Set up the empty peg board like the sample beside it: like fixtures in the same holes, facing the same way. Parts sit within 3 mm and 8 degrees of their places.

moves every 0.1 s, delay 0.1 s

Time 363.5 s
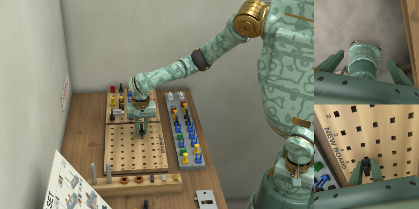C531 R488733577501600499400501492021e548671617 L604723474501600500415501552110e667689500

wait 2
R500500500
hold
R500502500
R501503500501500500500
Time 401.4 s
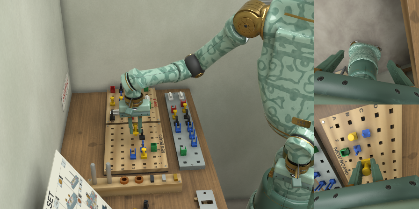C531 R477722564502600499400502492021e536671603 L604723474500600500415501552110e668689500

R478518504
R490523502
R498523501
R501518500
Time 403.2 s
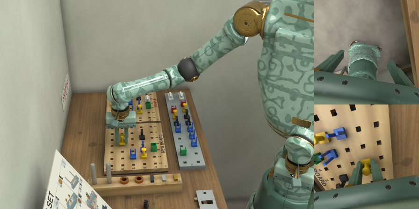C531 R469736565500600499400500492021e534672597 L604723474501600500415501552110e667689500

R501505500
R500505500
R500505500
R500504500
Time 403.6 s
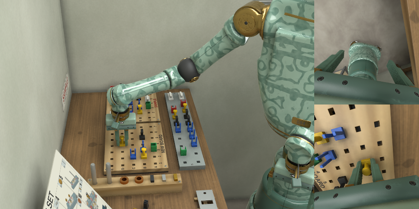C531 R469739565501600499400501492021e533672596 L604723474501600500415501552110e667689500

hold
hold
R501501500500500500510
R501501500500500500506
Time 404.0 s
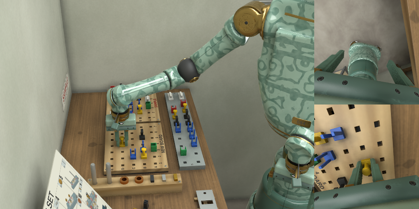C531 R469739565501600499400501492031e534672596 L604723474500600500415501552110e667689500

hold
R500494500
R500486500
R499476500
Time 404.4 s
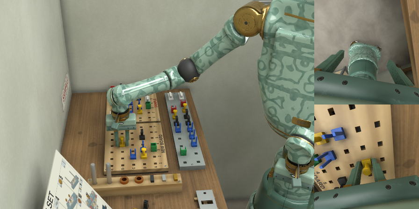C531 R469737565501600499400500492027e534672597 L604723474501600500415501552110e667689500

R500468501500500500507
R504469501
R512478500e506501509
R524489500
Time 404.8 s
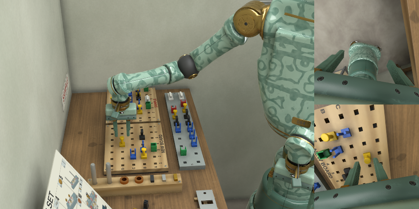C531 R471725565500600499400500492034e534670601 L604723474501600500415501552110e667689500

R539496500
R553500501
R562500502e540511528
R567500501e543509527
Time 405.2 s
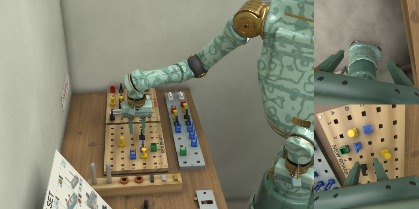C531 R491724565500600499400500492034e547675611 L604723474501600500415501552110e667689500

R568501501e543506525
R569501501e544503523
R568501501e545501520
R564502501e544500516
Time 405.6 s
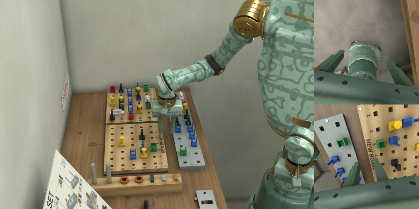C531 R519724566500600500400500493034e566676621 L604723474501600500415501552110e667689500

R558504500e542499512
R545506500e535499507
R529509500
R516516500
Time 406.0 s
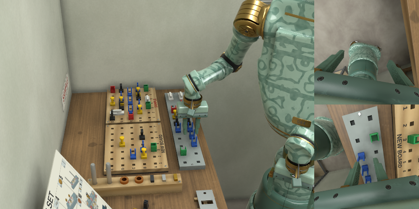C531 R537726566500600500400500493034e581676624 L604723474500600500415501552110e668689500

R506523500
R501525500
R500523500
R500518500
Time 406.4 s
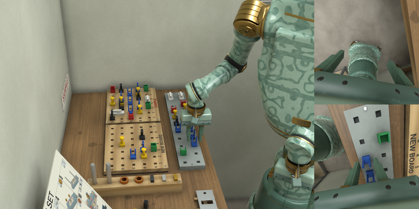C531 R539736566501600500400501492034e583677623 L604723474501600500415501552110e668689500

R500512500
R501506500e504502497
hold
hold
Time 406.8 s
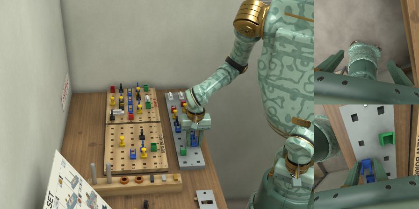C531 R539740566501600500400501492034e585678622 L604723474501600500415501552110e668689500

R500499500
hold
R500499500500500500466
hold
R500500500
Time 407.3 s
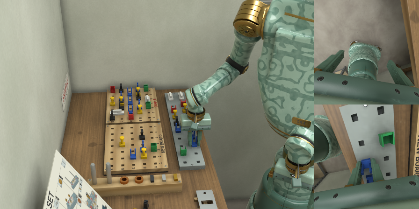C531 R539739566501600500400501492021e585678622 L604723474501600500415501552110e668689500

hold
R500498500
R500493500
R500487500
R500478500
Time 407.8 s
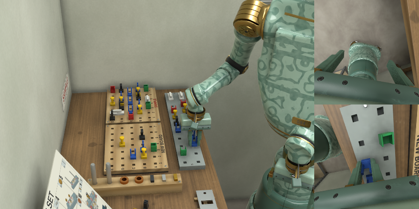C531 R539738566501600500400501492021e584677623 L604723474501600500415501552110e668689500

R499471501500501500500
R495470504500505500500
R488473507500511500500
R476480514500520500500e488499501
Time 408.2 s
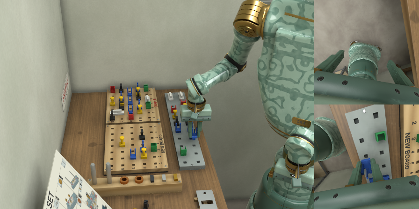C531 R538726567500600499400500497021e581676625 L604723474500600500415501552110e668689500

R465486520500529500500e486500499
R457494525500537499500e483501497
R452498528501541500500e480501496
R450500529501542500500e478501495
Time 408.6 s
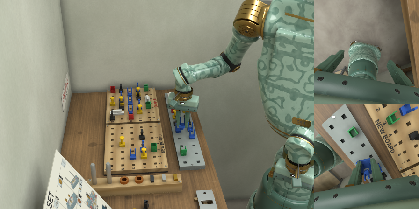C531 R522722576502600499409502541021e574676624 L604723474500600500415501552110e668689500

R450500529501542501500e476500494
R450500530500543501500e474499493
R451500529500542501500e473499492
R455502527501539501500e474499490
